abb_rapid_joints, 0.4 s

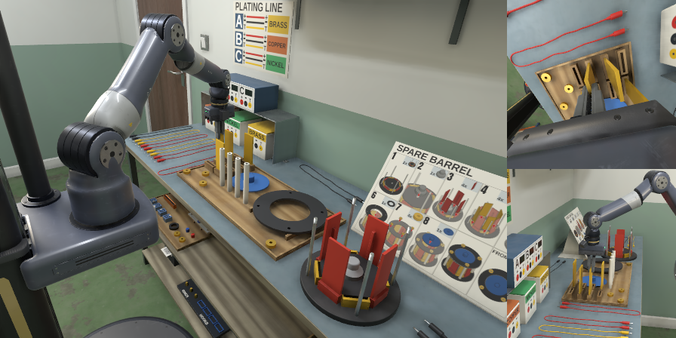R joints -27 55 59 0 66 -63, 572 266 150, 0 1 -100, 100 -1 0, 5. Torso joints 569. Base. Camera -72 -756 605, 56 70 -45, 79 -61 4
MoveAbsJ [-27.3,54.8,59.3,0.4,65.7,-62.5], vmax, fine, tool0;
g_MoveTo 4.9;
Set_torso [568.6];
Set_base [0.0,0.0,0.0];

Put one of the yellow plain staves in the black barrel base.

MoveAbsJ [-27.2,51.3,57.3,0.4,71.2,-62.5], vmax, fine, tool0;
g_MoveTo 0.0;
Set_base [0.0,0.1,0.0];
